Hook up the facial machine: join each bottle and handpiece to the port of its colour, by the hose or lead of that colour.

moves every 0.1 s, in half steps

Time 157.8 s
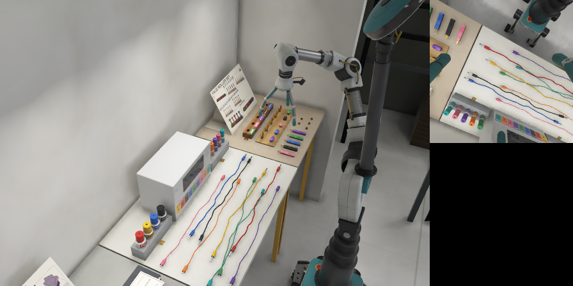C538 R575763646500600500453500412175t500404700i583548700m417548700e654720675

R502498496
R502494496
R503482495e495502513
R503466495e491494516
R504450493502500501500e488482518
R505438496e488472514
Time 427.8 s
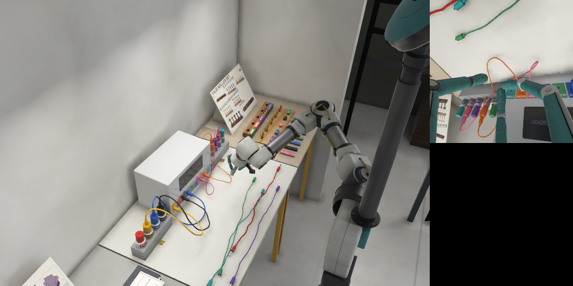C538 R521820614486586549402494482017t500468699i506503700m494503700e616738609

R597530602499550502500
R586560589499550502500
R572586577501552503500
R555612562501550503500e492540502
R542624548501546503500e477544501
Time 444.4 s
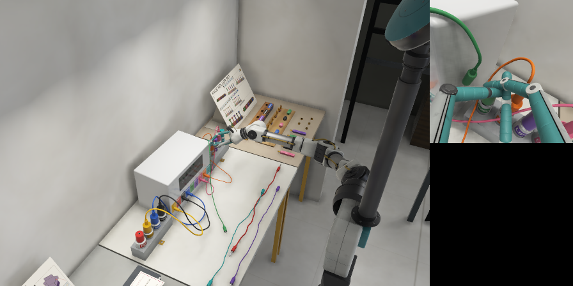C538 R490832674415549518529515595024t500506689i492479691m525495688e625789604

Rt500494505i489511498m493495502
Rt500486507i498515504m484500507
Rt500481508i504519506m478503509
Ri502518505
Rt500485506m484501506
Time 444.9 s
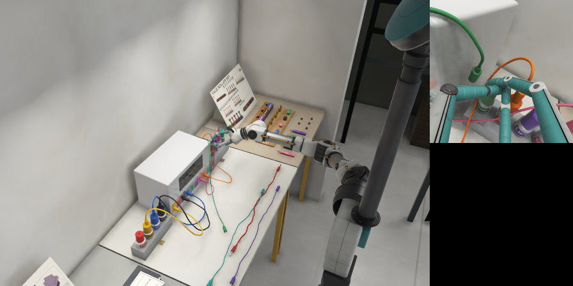C538 R490831674415549518528515595011t500501693i499482695m516499692e625789604

R501496494
hold
hold
hold
hold
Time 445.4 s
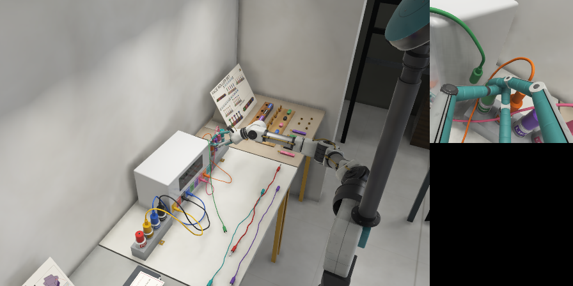C538 R490831674415549518529515595011t500501694i499482695m516499692e625789604

hold
hold
hold
hold
hold
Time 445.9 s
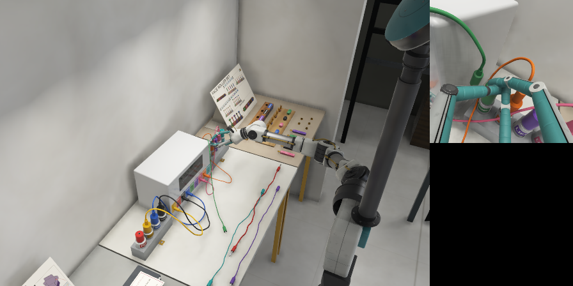C538 R490831674415549518529515595011t500501694i499482695m516499692e625789604

hold
hold
hold
hold
hold
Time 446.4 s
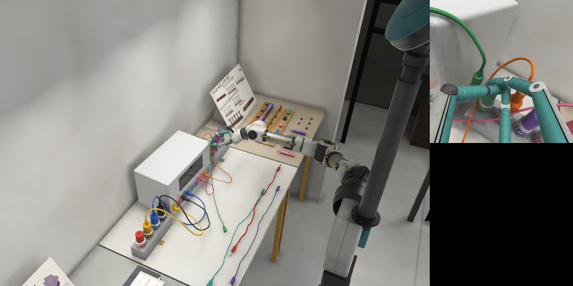C538 R490831674415549518529515595011t500501694i499482695m516499692e625789604

hold
hold
hold
hold
Rt500487504
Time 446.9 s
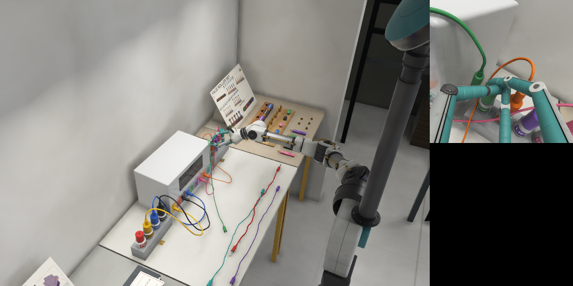C538 R490831674415549518528515595011t500501694i499482695m516499692e625789604

hold
hold
Ri498516503
hold
R509486496502496501500
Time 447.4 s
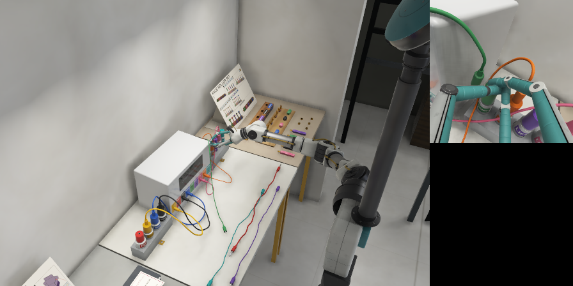C538 R490831674415549518528515595011t500501694i499482695m516499692e625789604

R520474493503492504500
R535464485505484507500
R549464476506480510500
R555470470508478511500
R551480464507478508500
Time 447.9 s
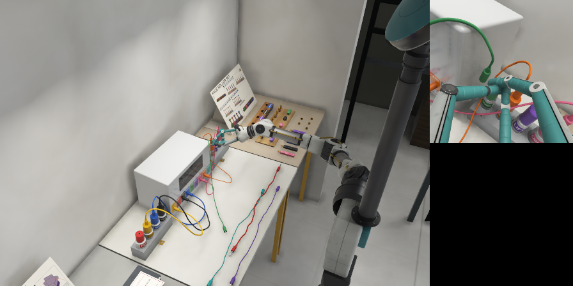C538 R497826671411544510517513598011t500501694i499482695m516499692e633787605

R537488470505484507500
R522492480
hold
hold
hold
hold
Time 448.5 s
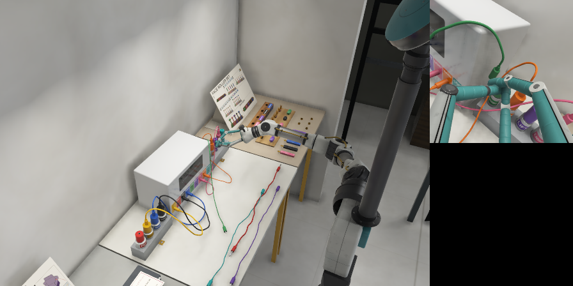C538 R501825668409542506512512599011t500501694i499482695m516499692e638787605

hold
hold
R499496497
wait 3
Rt500498502i504518503m487500502
Rt500482506i502518502m485501504
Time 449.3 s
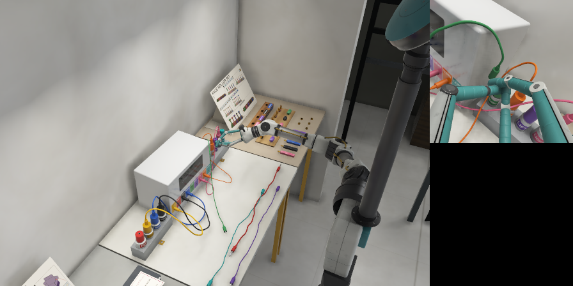C538 R500825668409542506512512599010t500502693i500483695m516499692e638787605

Rt500483505i503518502m484501504
Rt500483505i505519503m482501506
Rt500483505i506519504
Ri507520505m482502506
Rt500483505i507520505m482502506
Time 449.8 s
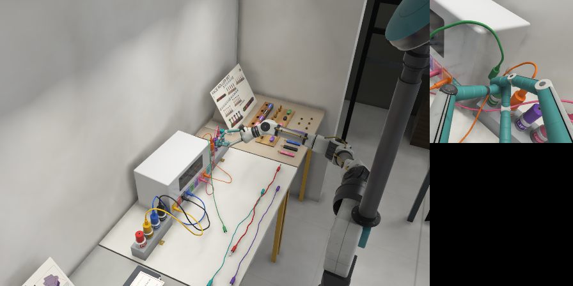C538 R500825668409542506512512599007t500499694i504484693m512501692e638787605

Rt500483505i508521506m482502506
Rt500483504i508521505m482503505
Rt500486501i510512502m487506502
Rt500487501i511509501m487507502
Rt500486501m487507502
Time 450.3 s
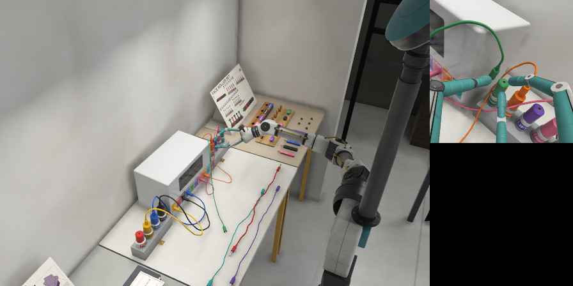C538 R500825668409542506512512599031t500473700i519511699m486508699e638787605

Rt500489500m490505501
hold
Rt500504499i490494500m511494500
Rt500506500i491495502m509495501
Rt500505500i491495501m510495501
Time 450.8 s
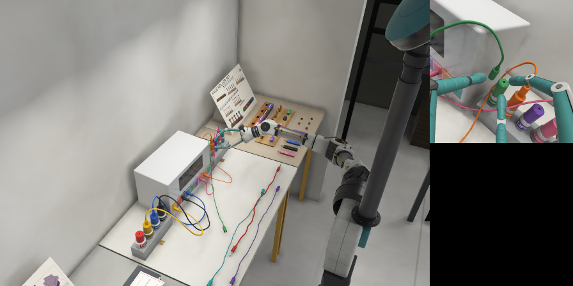C538 R500825668409542506512512599032t500467699i516509700m486508700e638787605

Ri490494499m509495499
hold
hold
Ri498499500m501499500
hold
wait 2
